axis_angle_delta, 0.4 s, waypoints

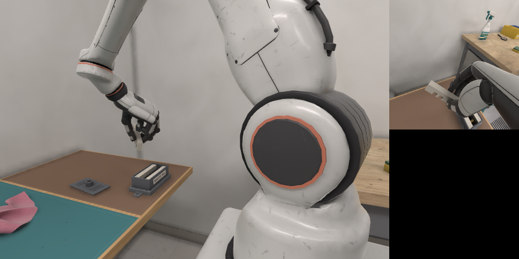R 579 -336 980, 34 -23 -91, -66 -75 -6, 12, tips 21 50 176, 34 83 178, 9 84 178, -15 61 79, -31 60 72. Base. Camera 73 283 1190, 41 -88 -23, -91 -42 0

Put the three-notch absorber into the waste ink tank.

position: -3.1 2.3 -0.1; rotation: 0.41 -0.12 -0.91 18.2; gripper: 0.0; thumb: 0.1 1.2 -0.3; index: -0.2 -0.7 -0.2; middle: 0.0 -0.7 -0.3; ring: 0.0 0.1 0.0; little: 0.1 0.0 0.0
base: 0.0 0.0 0.0
